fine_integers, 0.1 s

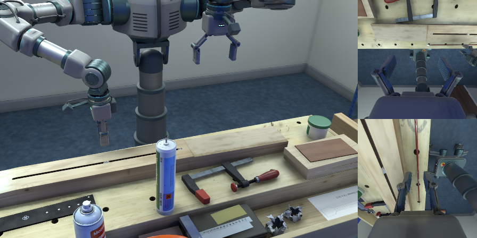R 400 -254 82, -1 1 -100, -100 -4 1, 30. L 488 62 342, 0 1 -100, 0 -100 -1, 96. Base. Camera 1361 -336 722, -81 28 -51, 31 95 3
40049,-25360,8240,-22645,21739,237,2999,48834,6208,34233,-31341,62,49,9600,0,0,0

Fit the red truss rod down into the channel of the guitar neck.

39967,-25288,7075,-22644,21738,242,1999,48830,6227,34231,-31340,62,48,9600,2,-5,0
